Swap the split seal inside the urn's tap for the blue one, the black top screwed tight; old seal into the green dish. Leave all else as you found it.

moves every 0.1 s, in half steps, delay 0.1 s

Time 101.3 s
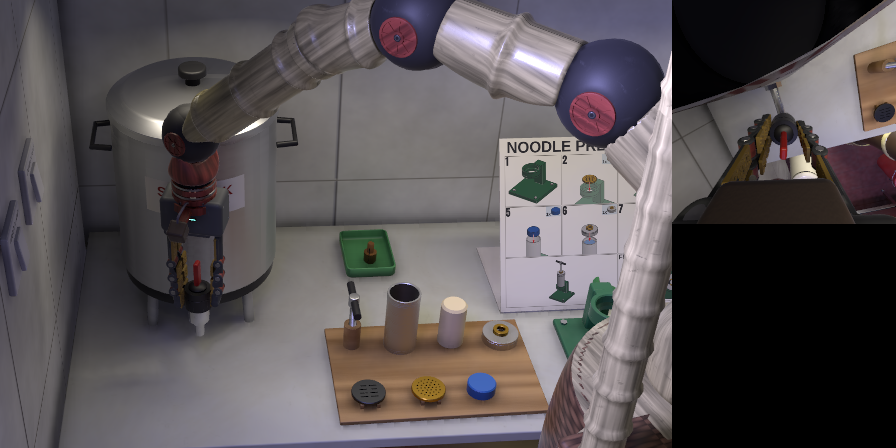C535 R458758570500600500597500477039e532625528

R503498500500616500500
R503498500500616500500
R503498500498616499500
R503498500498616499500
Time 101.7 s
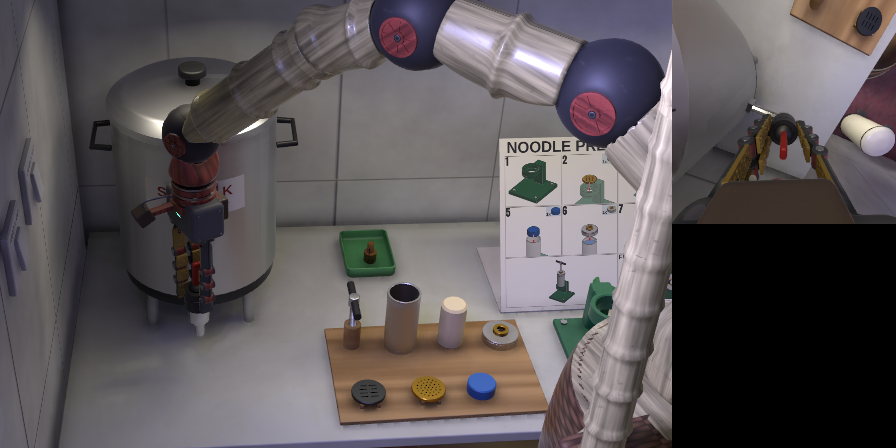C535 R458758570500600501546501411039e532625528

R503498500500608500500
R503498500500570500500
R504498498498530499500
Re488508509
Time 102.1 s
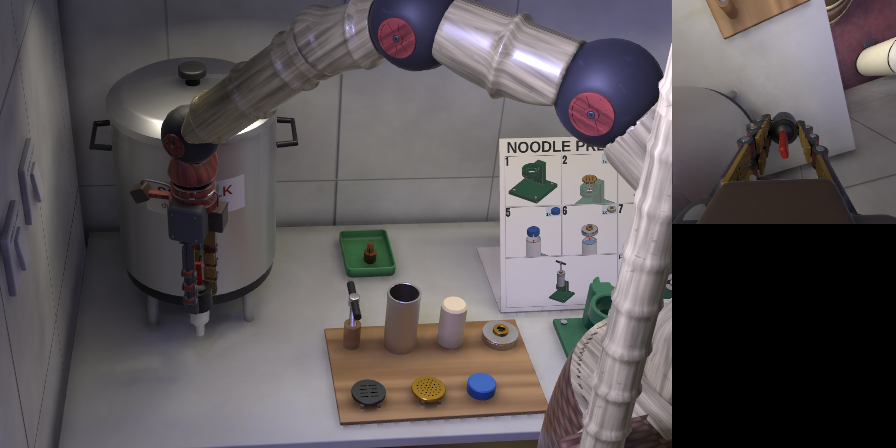C535 R458758570500600501479501402040e532625528

hold
hold
R504498498500504500526
hold
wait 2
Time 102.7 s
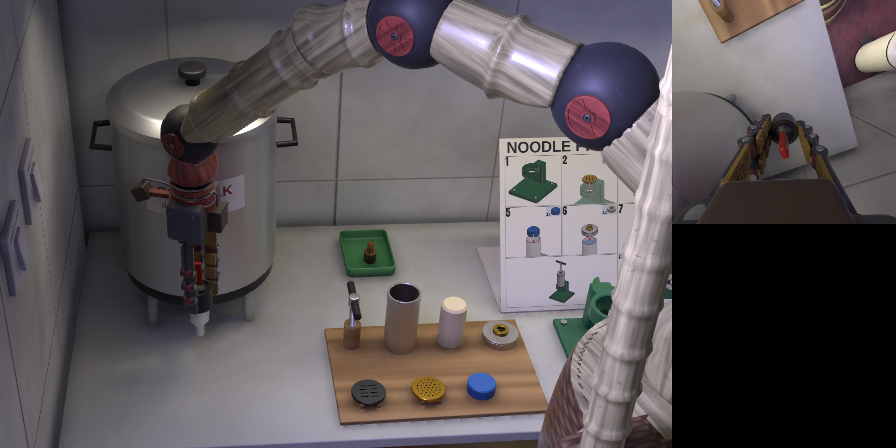C535 R458758570500600500477500403040e531624528

hold
hold
hold
hold
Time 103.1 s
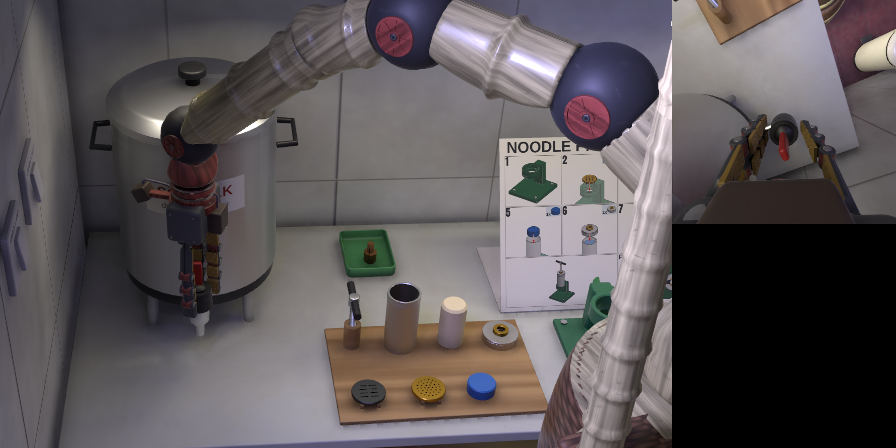C535 R458759570500600500475500403058e531625528

R504490498
R504474498
R503454500
R503428500
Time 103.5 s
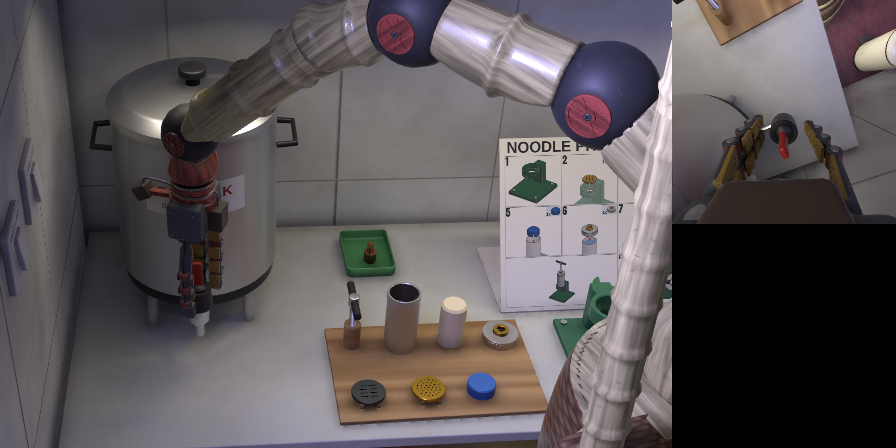C535 R458757570500600500475500403066e532623528

R506410495500498503500
R512406481505490506500
R527418462510480513500
R537440443517470521500
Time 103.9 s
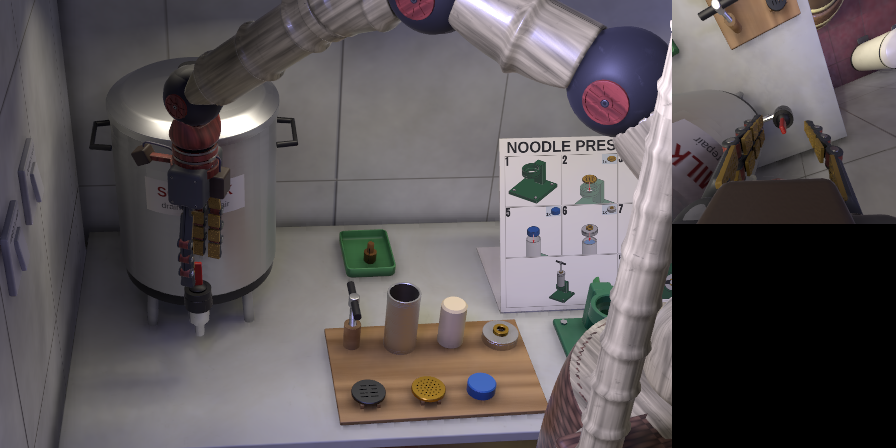C535 R459741569497600502478501402066e537610525

R547462430522464524500
R548476428522464524500
R543480435518466522500
R532484452512472517500
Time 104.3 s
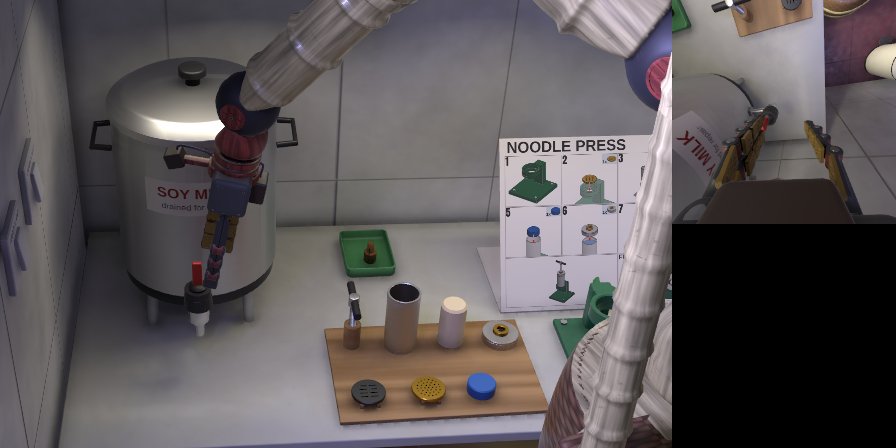C535 R468732555478597513501514401066e550590512

R523488467509480512500
R512492484
hold
R501496498500500500500
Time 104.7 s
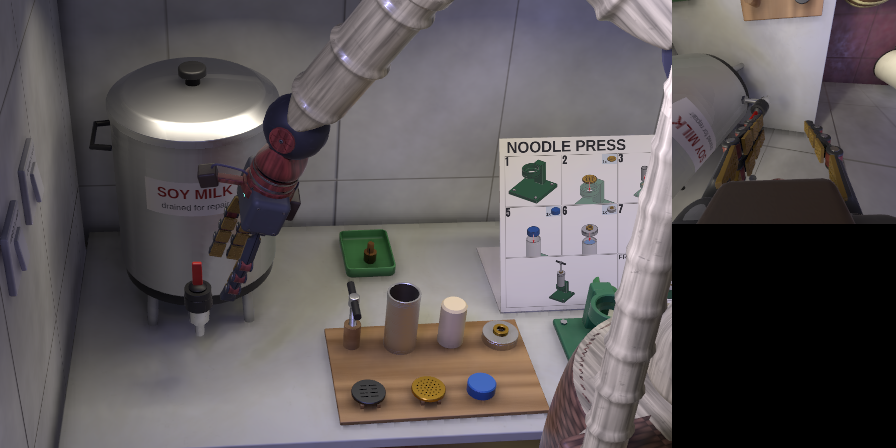C535 R473729547467593517514522404066e556584507

hold
R505496496
hold
hold
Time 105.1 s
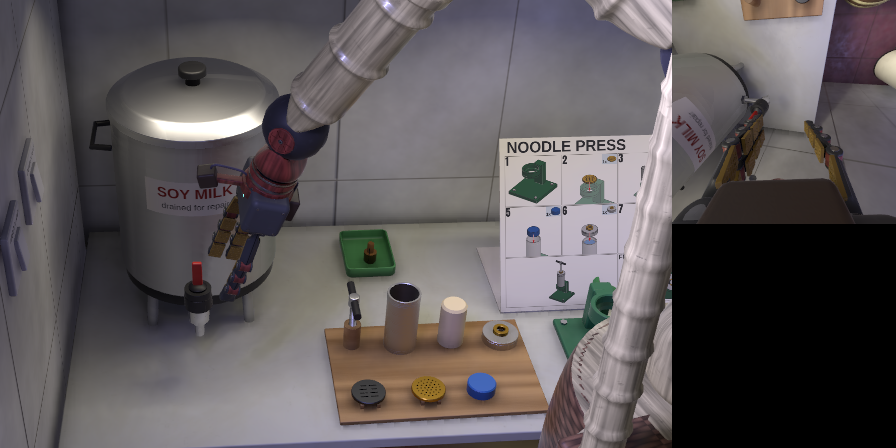C535 R472730547467593517514522404066e557584507

hold
hold
hold
hold
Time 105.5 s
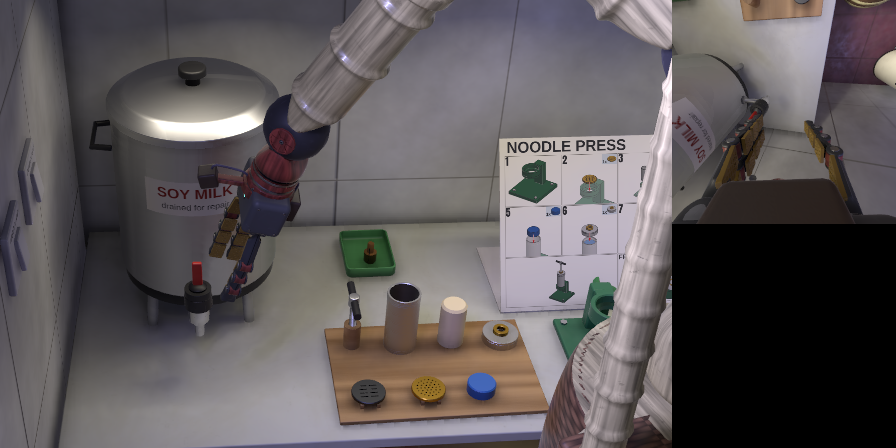C535 R472730547467593516514522404066e557584507

hold
hold
hold
hold
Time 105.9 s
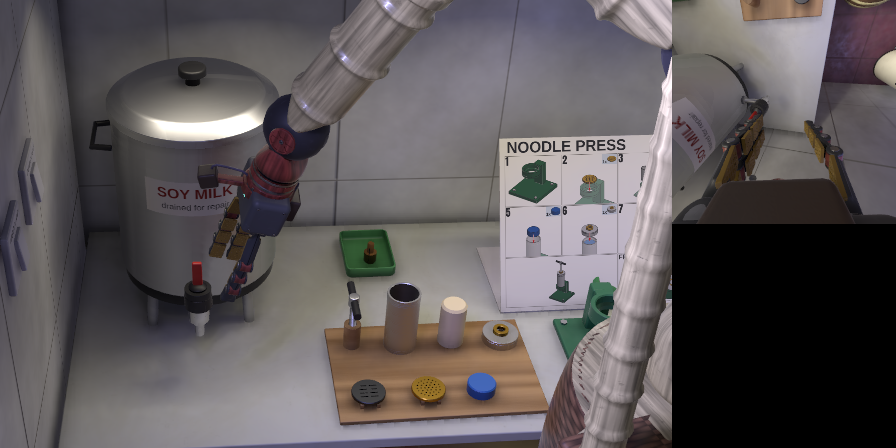C535 R473730547467593516514522404066e557584507

done
